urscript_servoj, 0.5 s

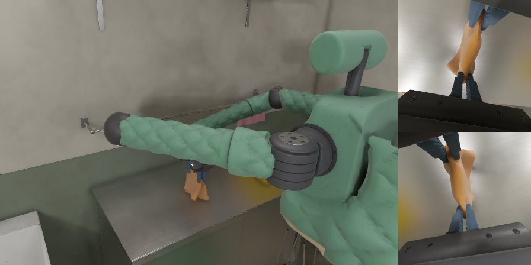R joints 85 22 -106 90 88 -72 -101, 800 22 132, -7 1 -100, 18 98 0, 9. L joints 92 30 -117 111 76 -64 75, 692 41 133, 6 -1 -100, -18 -98 0, 10. Torso joints 922. Base. Camera -270 881 948, 70 -59 -40, -64 -77 3
servoj([1.4805, 0.3807, -1.8535, 1.5647, 1.5297, -1.2615, -1.7664]) # right
rq_move(235) # right
servoj([1.5993, 0.5261, -2.0403, 1.9409, 1.3258, -1.1193, 1.3038]) # left
rq_move(232) # left
set_torso([0.922])
set_base([0.000, 0.000, 0.0000])

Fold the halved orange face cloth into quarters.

servoj([1.4737, 0.3983, -1.8497, 1.5767, 1.5219, -1.2431, -1.7720]) # right
rq_move(240) # right
servoj([1.5976, 0.5076, -2.0437, 1.9374, 1.3158, -1.1318, 1.3138]) # left
rq_move(242) # left
set_base([0.000, 0.000, 0.0001])
